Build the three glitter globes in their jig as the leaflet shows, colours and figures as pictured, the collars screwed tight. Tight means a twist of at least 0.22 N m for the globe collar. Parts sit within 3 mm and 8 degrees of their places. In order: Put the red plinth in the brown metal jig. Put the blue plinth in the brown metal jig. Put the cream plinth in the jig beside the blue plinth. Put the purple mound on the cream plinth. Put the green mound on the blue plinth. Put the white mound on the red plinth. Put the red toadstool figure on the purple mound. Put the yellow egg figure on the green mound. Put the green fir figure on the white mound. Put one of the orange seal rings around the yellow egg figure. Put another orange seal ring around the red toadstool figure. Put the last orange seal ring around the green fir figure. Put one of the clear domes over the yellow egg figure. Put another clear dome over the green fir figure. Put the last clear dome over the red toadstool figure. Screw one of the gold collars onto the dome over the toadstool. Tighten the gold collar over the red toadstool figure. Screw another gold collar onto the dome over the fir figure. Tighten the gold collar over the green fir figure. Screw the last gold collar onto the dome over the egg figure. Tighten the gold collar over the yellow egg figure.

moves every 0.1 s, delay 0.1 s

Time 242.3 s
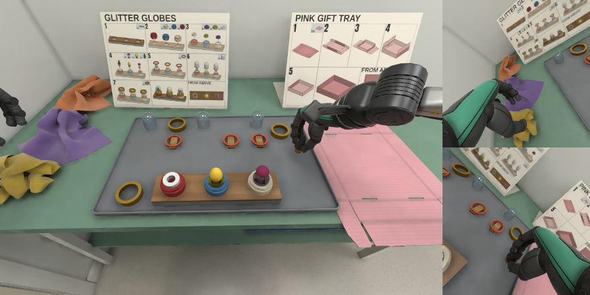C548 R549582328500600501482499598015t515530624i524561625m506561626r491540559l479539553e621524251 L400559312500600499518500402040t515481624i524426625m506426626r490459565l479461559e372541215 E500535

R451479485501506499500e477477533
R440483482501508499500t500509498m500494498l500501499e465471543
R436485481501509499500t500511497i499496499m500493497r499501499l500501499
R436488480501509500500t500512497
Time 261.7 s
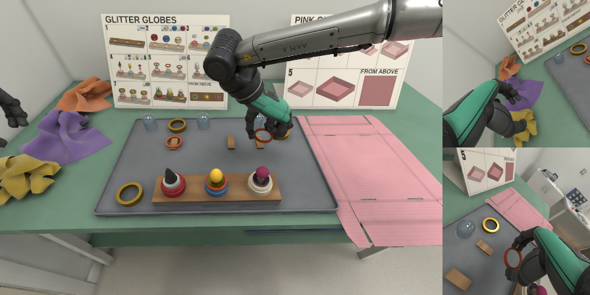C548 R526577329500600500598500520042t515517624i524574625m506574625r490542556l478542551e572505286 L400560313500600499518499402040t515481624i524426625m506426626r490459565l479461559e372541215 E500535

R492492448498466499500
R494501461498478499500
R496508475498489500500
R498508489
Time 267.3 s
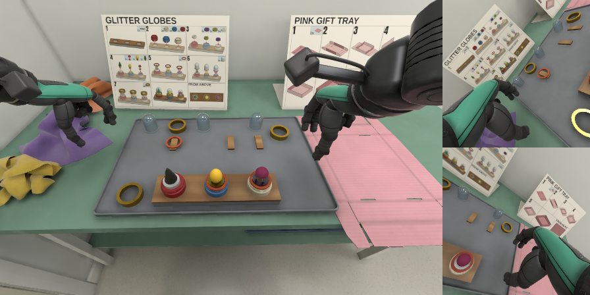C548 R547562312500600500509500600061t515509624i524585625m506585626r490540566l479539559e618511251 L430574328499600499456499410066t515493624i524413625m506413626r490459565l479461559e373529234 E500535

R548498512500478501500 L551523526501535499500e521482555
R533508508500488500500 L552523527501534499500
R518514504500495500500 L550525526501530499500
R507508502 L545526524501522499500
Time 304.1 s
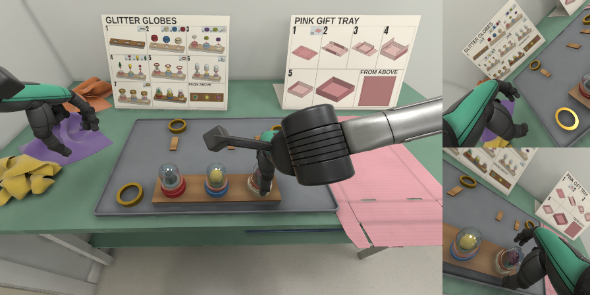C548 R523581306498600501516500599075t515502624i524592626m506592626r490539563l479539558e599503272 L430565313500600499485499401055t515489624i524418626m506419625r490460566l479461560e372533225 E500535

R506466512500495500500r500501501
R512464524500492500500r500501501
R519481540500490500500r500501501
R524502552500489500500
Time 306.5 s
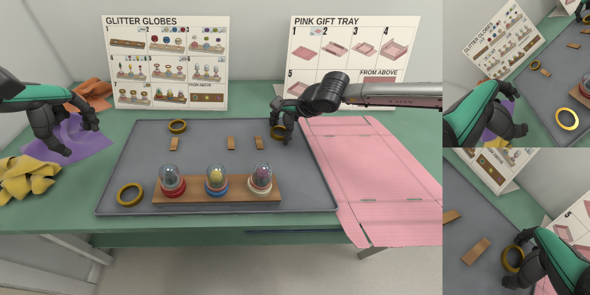C548 R546599357499600500481499598075t515502624i524592626m506592626r490540566l478539560e605522273 L430565313500600499485499401055t515489624i524418626m506419625r490460566l479461560e372533225 E500535

Rm501500500
hold
Rt500503500i500499500m500498500
Rt500508500i500493500m500492500
Rt500512500i500489500m500488500
Rt500511500i500490500m500488500
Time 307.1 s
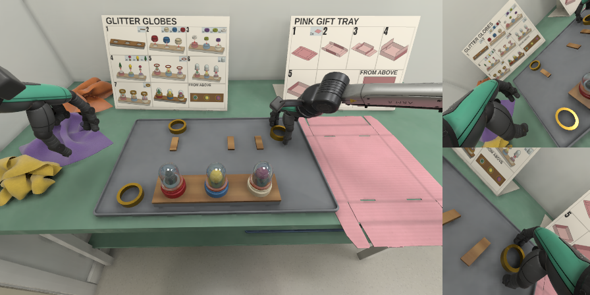C548 R546599357499600501481499598067t515506624i524588626m506588626r490540566l478539560e606522273 L430565313500600499485499401055t515489624i524418626m506419625r490460566l479461560e372533225 E500535

Rt500510500i500489500m500488500
Rt500510500i500490500m500493500
Rt500504500i500499500m500497499r500500499l501500499
Rt501511498i499498499m500496498r500500497l501500497
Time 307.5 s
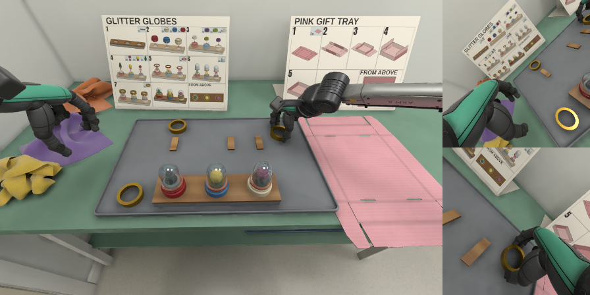C548 R546599357499600501481499598051t514513625i524579626m506580626r490540566l478539560e606522273 L430565313500600499485499401055t515489624i524418626m506419625r490460566l479461560e372533225 E500535

R500499500t502517498i499495499m500493498
R500492500t502516498r500500497
R500482501t501517498i499490499m500489498r500500497l501500497
R500472501t501517497
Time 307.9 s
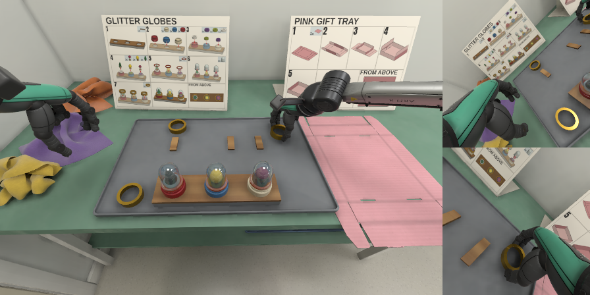C548 R546597357499600500481500598050t516515624i524580626m506581625r490540563l479539557e606522273 L430565313500600499485499401055t515489624i524418626m506419625r490460566l479461560e372533225 E500535

R500468500r500500497
R500471500r500500497l500500498
R501479500
R500488500
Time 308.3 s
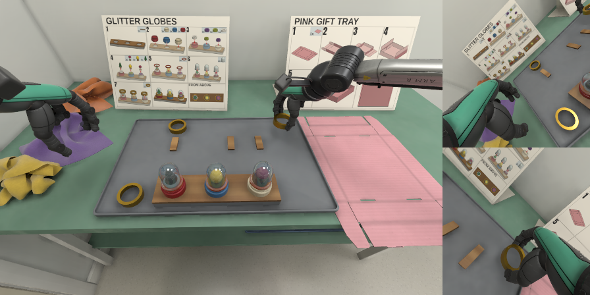C548 R546586357499600500481499598050t515514624i524579626m506580625r491540559l479539554e607518271 L430565313500600500485499401055t515489624i524418626m506419625r490460566l479461560e372533225 E500535

Rt500518497r499501498l500501498
hold
R500500500
Rr500502499l500501499
R499496498
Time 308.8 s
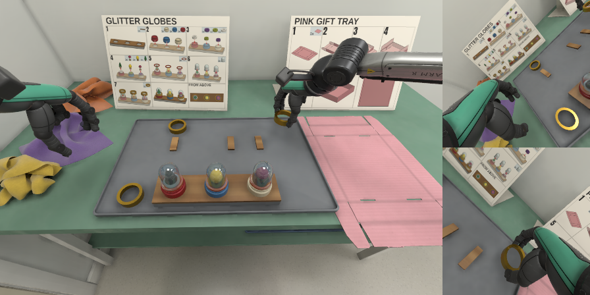C548 R546584357499600500481500598050t515514624i524579626m506580625r490540557l479540552e607517271 L430565313500600499485499401055t515489624i524418626m506419625r490460566l479461560e372533225 E500535

R497488494500498500500
R493481484500494500500
R487478471500488500500
R482478460500483500500e514495481
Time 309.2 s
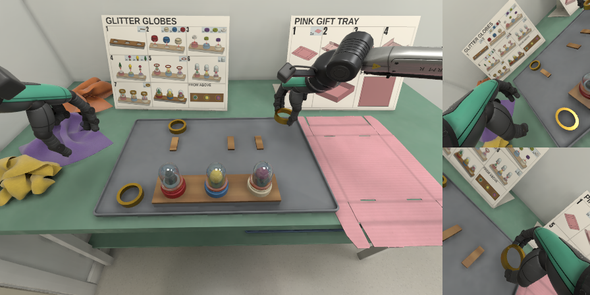C548 R545580354499600500478499597050t515514624i524579626m506580625r490542556l478541551e608516269 L430565313500600499485499401055t515489624i524418626m506419625r490460566l479461560e372533225 E500535

R478480452499479500500e514496480
R476483448499477500500e513499481
R475485447499477500500e511500483
R475486447499477501500e510500484
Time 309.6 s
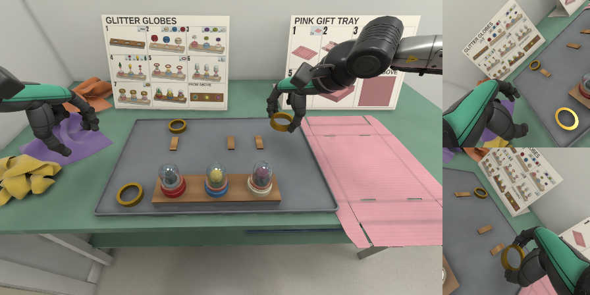C548 R537572336499600500452499588050t515514624i524579626m506580625r490542556l478541551e614515261 L430565313500600499485499401055t515489624i524418626m506419625r490460566l479461560e372533225 E500535

R475487446498477501500
R477493448498480500500
R479502453499485500500
R484510466499491500500
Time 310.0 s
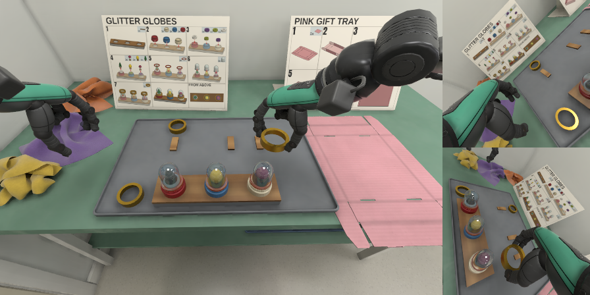C548 R527567315499600500428500570050t515514624i524579626m506580625r490542556l478541551e618516256 L430565313500600500485499401055t515489624i524418626m506419625r490460566l479461560e372533225 E500535

R492516483
R497515495
R500509499499499501500
hold
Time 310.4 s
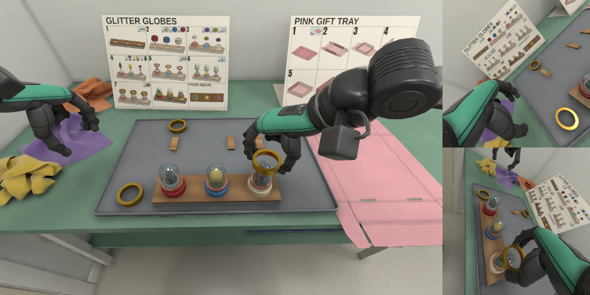C548 R523573306500600499423501564050t515514624i524579626m506580625r490542556l478541551e618517255 L430565313500600499485499401055t515489624i524418626m506419625r490460566l479461560e372533225 E500535

hold
hold
R499507499e499499501
R498515499e499501503
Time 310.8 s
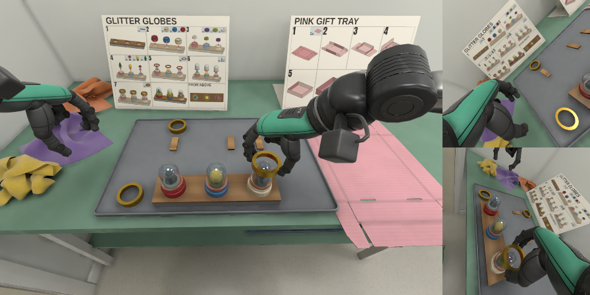C548 R523573306499600498423500563050t515514624i524579626m506580625r490542556l478541551e618518255 L430565313500600500485499401055t515489624i524418626m506419625r490460566l479461560e372533225 E500535

R499520499e499505504
R499520500500500501500e500505503
R500517499
R500512500
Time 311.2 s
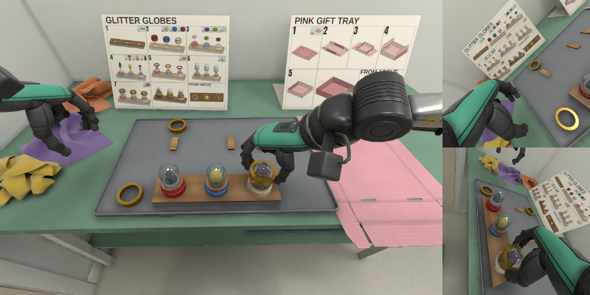C548 R522581306498600498422500563050t515514624i524579626m506580625r490542556l478541551e618519256 L430565313500600500485499401055t515489624i524418626m506419625r490460566l479461560e372533225 E500535

R500509500
R500507500
R500507500
R500507500
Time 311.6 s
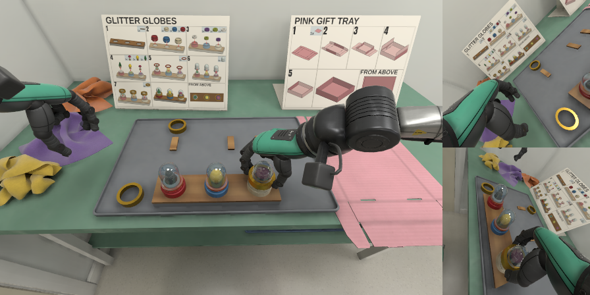C548 R522585306498600498422500563050t515514624i524579626m506580625r490542556l478541551e618520257 L430565313500600499485499401055t515489624i524418626m506419625r490460566l479461560e372533225 E500535

R500505500
R500502499
hold
hold
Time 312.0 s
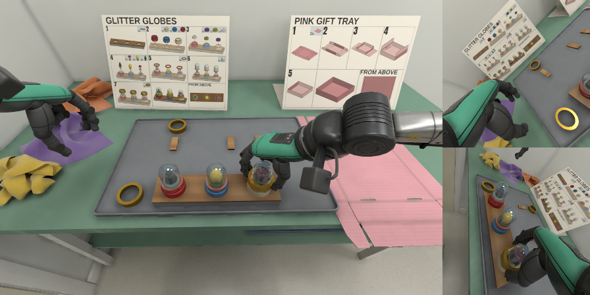C548 R522587306498600498422500563050t515514624i524579626m506580625r490542556l478541551e618521258 L430565313500600500485499401055t515489624i524418626m506419625r490460566l479461560e372533225 E500535

hold
R500501500500516500500
R500501500500533499500
R500501500500547499500e487501520 Le500500501
R500501501500554500500
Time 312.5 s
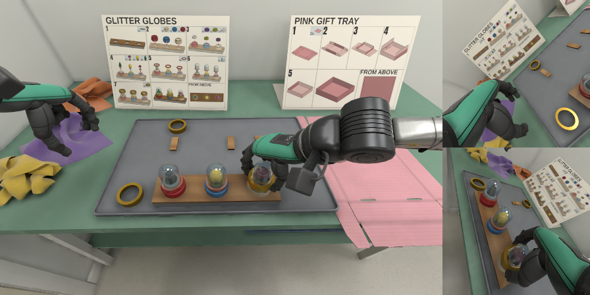C548 R522587306498600499437500578050t514515624i524579625m506580625r490542556l478541551e617521259 L430565313500600500485499401055t515489624i524418626m506419625r490460566l479461560e372533225 E500535

R500501501501558500500
R500501501501559500500
R500501501500559499500e445487545
R501501502500559499500
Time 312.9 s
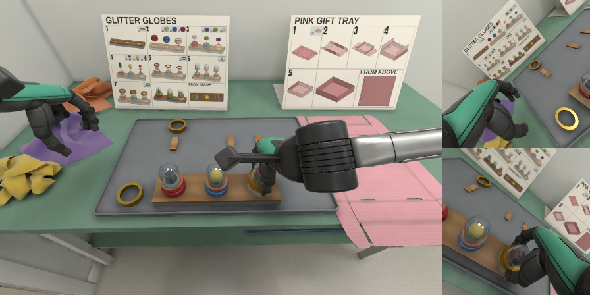C548 R522587306497600500509500600050t514514624i524579625m507580625r490542556l478541551e605519274 L430565313500600499485499401055t515489624i524418626m506419625r490460566l479461560e372533225 E500535

R501501501500559499500e442485530
R501501501500559499500e444472519 Le499501500
R502501501500559499500t503519498i499493499m499492499r500501499l500501500e446466510
R502500501500559499500e456474505
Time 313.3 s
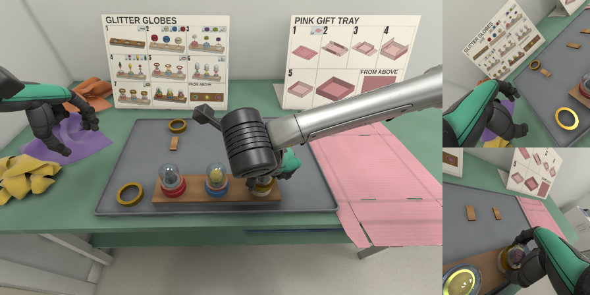C548 R523587306498600502579500561050t514513624i524578625m507579625r490542556l478541551e583512285 L430565313500600499485499401055t515489624i524418626m506419625r490460566l479461560e372533225 E500535

R502501500500559499500
R501501501500559500500e485508507
R501501501499559500500
R501501500499559500500e501511504
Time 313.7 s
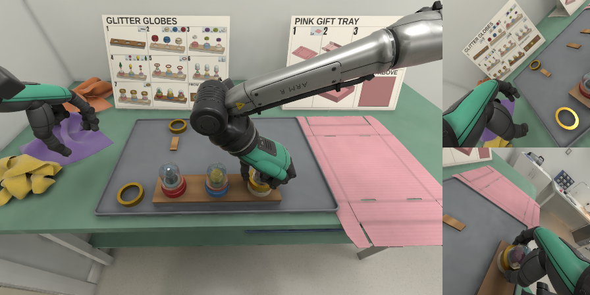C548 R523587306500600503599500485050t515513625i523578625m506579625r490543556l478542551e571508288 L430565313500600500485499401055t515489624i524418626m506419625r490460566l479461560e372533225 E500535

R501501500500559500500
R502501500500559500500
R502501500500559501500
R501501500500559501500
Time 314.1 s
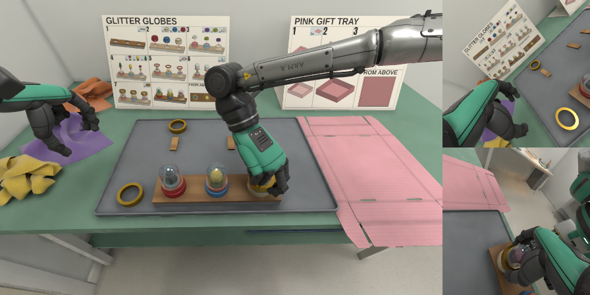C548 R523587306502600502556500417050t514514625i523579625m505579626r490543556l478542551e573512289 L430565313500600500485500401055t515489624i524418626m506419625r490460566l479461560e372533225 E500535

R501501500500559500500
R501501499500559500500
R501501499500559501500
R501501500500558501500
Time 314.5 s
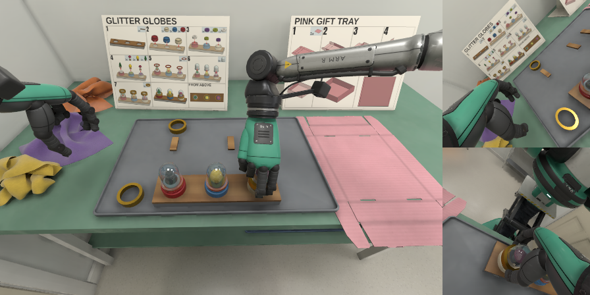C548 R523587306503600500479501402050t515514625i523579625m505580626r490543556l478542551e586514285 L430565313500600500485499401055t515489624i524418626m506419625r490460566l479461560e372533225 E500535

R501501500500552501500e537496473 Le500501500
R501501499500543501500
R501501499500526501500t502518497i499491499m501490498
R501501500500511500500
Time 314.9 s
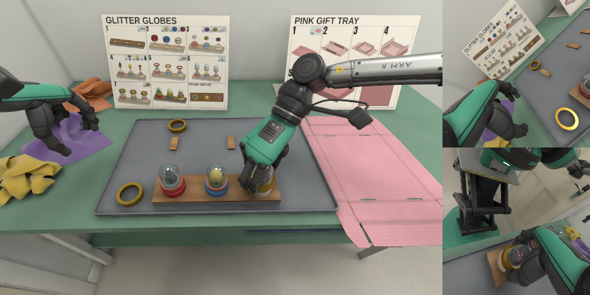C548 R523587306501600499420500440050t515514625i523579625m505580626r490543556l478542551e601513275 L430565313500600500485499401055t515489624i524418626m506419625r490460566l479461560e372533225 E500535

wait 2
Rt502513498i499493499m500492498
Rt501505500i500498500m500497500
Rt500499500i500501500m500501500
Rt500499500i500501500m500501500
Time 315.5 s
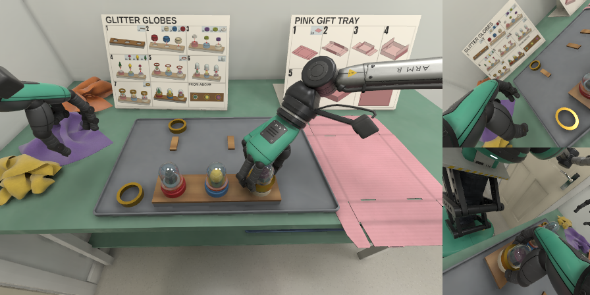C548 R523587305501600499414500448052t514513625i524580625m506581626r490543556l478542551e603513273 L430565313500600500485499401055t515489624i524418626m506419625r490460566l479461560e372533225 E500535

Rt500498500i500502500m500502500
Rt500498500i500502500m500502500
R500500500t500494500i500506500m500505500r500499502l500499501
Rt501492500i500508500m500507500l500500503
Rt501494500i500505500m500505500r500499505l500499504
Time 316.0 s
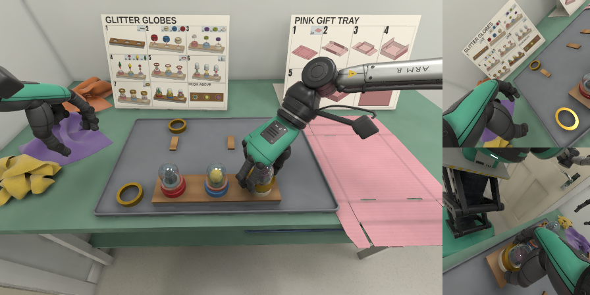C548 R523587305501600499414500448058t514511625i524583625m506584626r490543556l478542551e603513273 L430565313500600499485499401055t515489624i524418626m506419625r490460566l479461560e372533225 E500535

Rl501498506
R500499500500498500500r500499507
R500500500500484500500l500499502
R500500500500468500500r500498503l500500502
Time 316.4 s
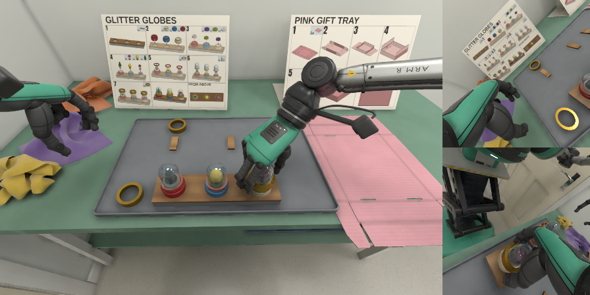C548 R523587305501600499415500447069t515505625i524589625m506589626r490541562l478540557e603513273 L430565313500600500485499401055t515489624i524418626m506419625r490460566l479461560e372533225 E500535

R500500501500455500500r500500502
R500500501500447500500e462503526
R500500500500443500500
R500499500500442499500l501499501
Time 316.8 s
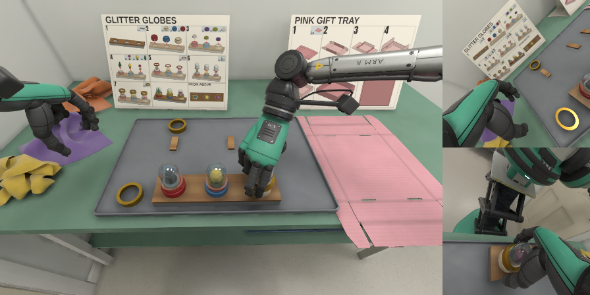C548 R523587306501600500456500410069t515505625i524589625m506589626r490540566l478540559e592515282 L430565313500600499485499401055t515489624i524418626m506419625r490460566l479461560e372533225 E500535

R500499501500442499500e462496515
R500500501500441499500
R500500501500441499500
R500499501500442499500
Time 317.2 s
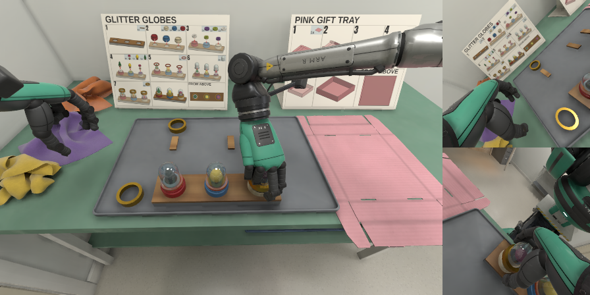C548 R523587306501600501536501407069t515505625i524589625m506589626r490541566l479539560e577514288 L430564313500600499485499401055t515489624i524418626m506419625r490460566l479461560e372533225 E500535

R500499501500442500500e483483499
R500499500501442500500e486474494
R500499500501442499500
R499500499500442499500
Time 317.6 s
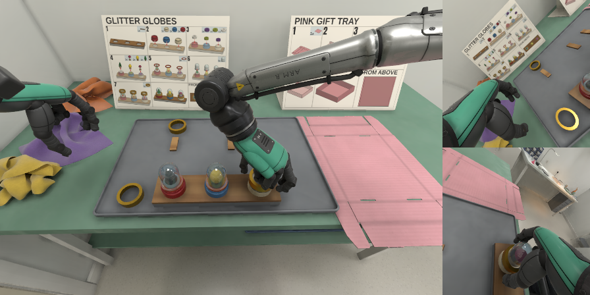C548 R523587307500600502593501462069t515505625i524589625m506589626r490541566l479539560e570508288 L430565314500600500485500401055t515489624i524418626m506419625r490460566l479461560e372533225 E500535

R499499500500442500500e512485490
R500500500500442500500
R500499499500443500500e530494487
R499499499500443500500
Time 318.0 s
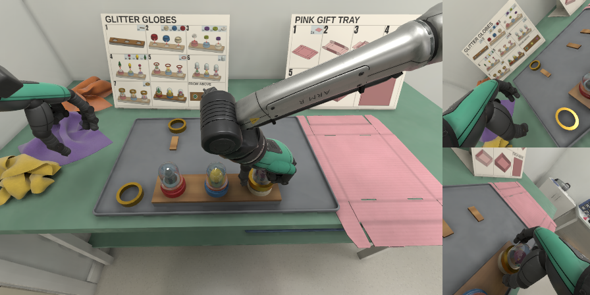C548 R523587306499600502591500542069t515505625i524589625m506589626r490541566l479539560e574502284 L430564313500600499485499401055t515489624i524418626m506419625r490460566l479461560e372533225 E500535

R500499499500443500500
R500500499500442500500
R500499499500442500500
R501500499500443500500
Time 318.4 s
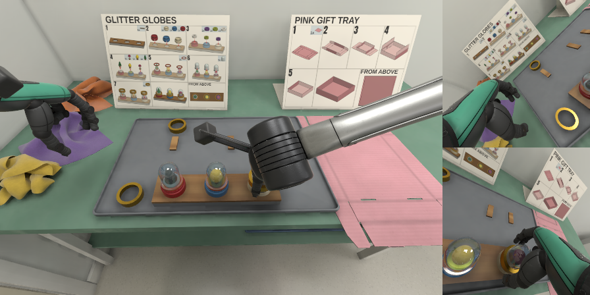C548 R522587306499600501532500595069t515505625i524589625m506589626r490541566l479539560e592502276 L430564313500600499485499401055t515489624i524418626m506419625r490460566l479461560e372533225 E500535

R501500499500445500500
R501500499500448501500
R501499500500453501500e529520473
R501498501500458501500e522526482
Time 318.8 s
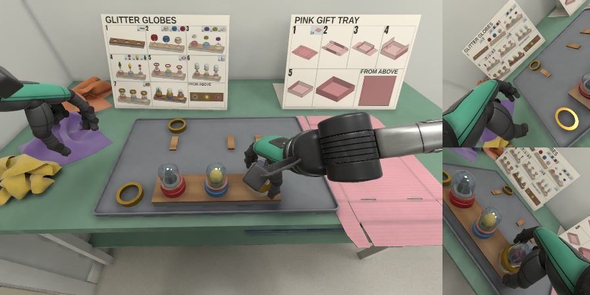C548 R522587305500600500456500590069t515505625i524589625m506589626r490541566l479539560e610508262 L430564313500600500485499401055t515489624i524418626m506419625r490460566l479461560e372533225 E500535

R501499502500471501500
R501500502499486502500
hold
hold
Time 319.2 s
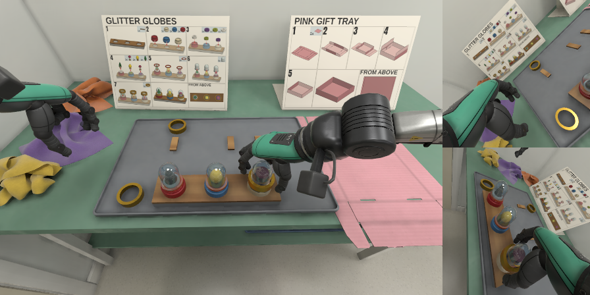C548 R522587306500600500423499563069t515505625i524589625m506589626r490541566l479539560e616515258 L430565313500600499485499401055t515489624i524418626m506419625r490460566l479461560e372533225 E500535

Ri500499500
Rt500506500i500494500m500494500
Rt500511500i500488500m500488500
Rt500511500i500488500m500488500
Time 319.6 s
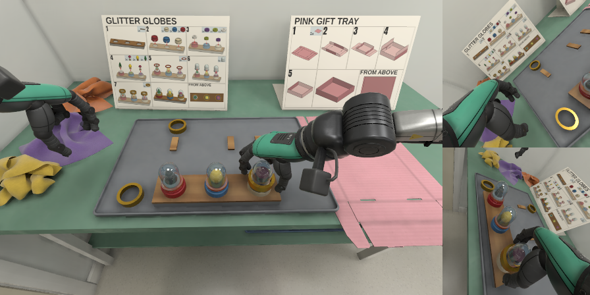C548 R523587306499600500423499563063t515507625i524585625m506586626r490541566l479539560e616515258 L430565313500600499485499401055t515489624i524418626m506419625r490460566l479461560e372533225 E500535

Rt500511500i500489500m500488500
Rt500500499i500499500m500499499
Rt500507499i499497499m500497498r500500499l500500499
Rt501515498i499494499m500495498r500500497l500500497
Rt501518498i499492499m500492498l501500497
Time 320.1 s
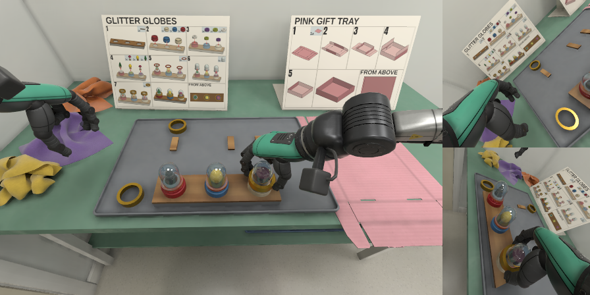C548 R523587306499600500423499564052t515512624i524579625m506579625r490541566l479539559e616515258 L430565313500600499485499401055t515489624i524418626m506419625r490460566l479461560e372533225 E500535

R500500499500510500500r500500497e501506501
R500500499500525499500t501518498i499489499m500490498r500500497l501501497
R500500499500540499500e494510515
R500500499500551499500r500500497
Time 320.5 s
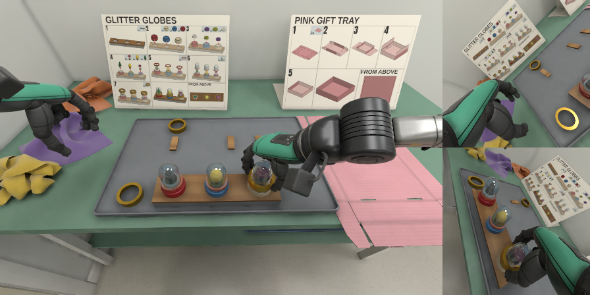C548 R523587306499600499439500579050t515514624i524579625m506579625r491540562l480539556e616516258 L430565313500600499485499401055t515489624i524418626m506419625r490460566l479461560e372533225 E500535

R501500499500557500500r500500497l500500498
R500500499501559500500
R500500499501559499500t502517498r499501497l500500498e447487546
R500501500500559499500e442487541
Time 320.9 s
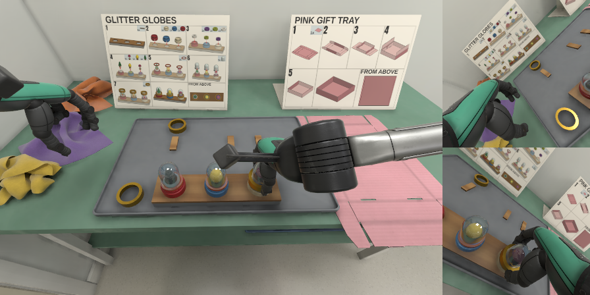C548 R523587306498600500512500599050t515514624i524579625m507578625r491540559l479540553e606516271 L430564313500600500485499401055t515489624i524418626m506419625r490460566l479461560e372533225 E500535

R500500500500558499500
R500500499499558499500r500501499l500501499e446484523 Le500500500
R500501500499558499500e448477514
R500500500500559499500e452474507
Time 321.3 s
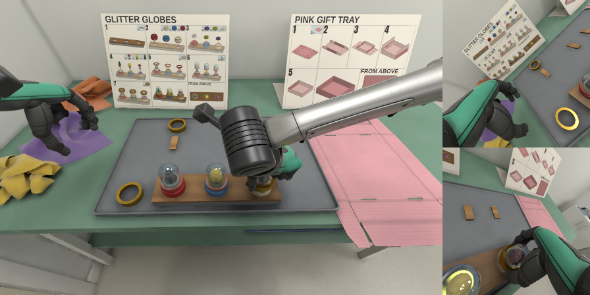C548 R523587306498600501580501560050t515513625i524578626m506578625r490541557l479540552e585512284 L430564313500600499485499401055t515489624i524418626m506419625r490460566l479461560e372533225 E500535

R500500500500559499500t503519497i499491498m500492498r500501499l500501499e465489506
R500500501499559499500
R500501501499559500500
R500500501499559500500
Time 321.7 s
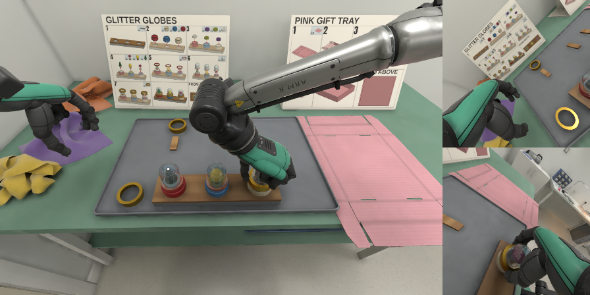C548 R523587306500600502598500482050t514513624i524578625m506578625r490542556l478542551e571506288 L430565313500600500485499401055t515489624i524418626m506419625r490460566l479461560e372533225 E500535

R500500500500559501500e507509502
R500501501500559501500
R500501501500559501500
R500501501500558501500
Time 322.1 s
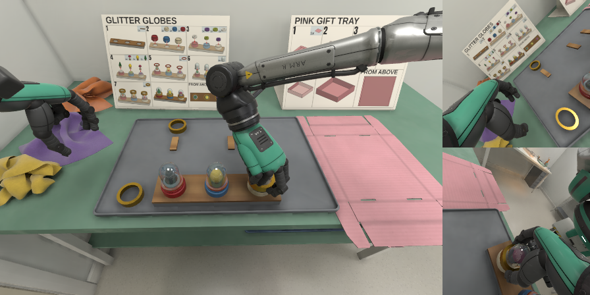C548 R522587306501600501554501416050t514513624i524578625m506578625r490542556l478542551e572511289 L430565313500600500485500401055t515489624i524418626m506419625r490460566l479461560e372533225 E500535

R501500501500558501500t504518497i498490499
R501500501500559501500
R501500501500559501500
R502501501500559501500
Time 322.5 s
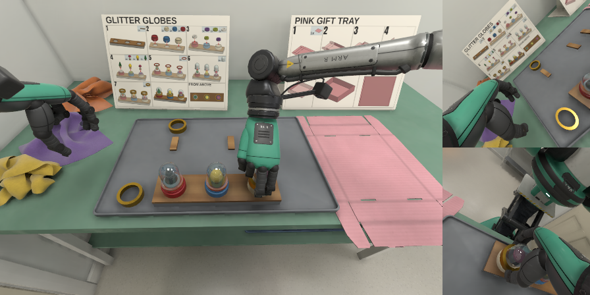C548 R522587306501600501477501403050t515514624i524579625m506578625r490542556l478542551e585514285 L430565313500600499485499401055t515489624i524418626m506419625r490460566l479461560e372533225 E500535

R502500501500555501500
R502500501500548501500
R502500500500533501500
R501500500500516501500
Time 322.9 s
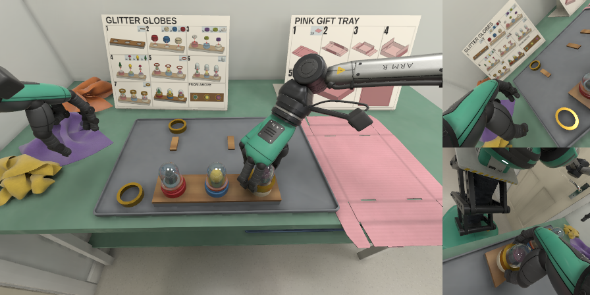C548 R522587306501600499419500442050t515514624i524579625m506578625r490542556l478542551e600514276 L430565313500600500485499401055t515489624i524418626m506419625r490460566l479461560e372533225 E500535

hold
R501501500500501500500
hold
hold
Rt502512499i499492499m500494499
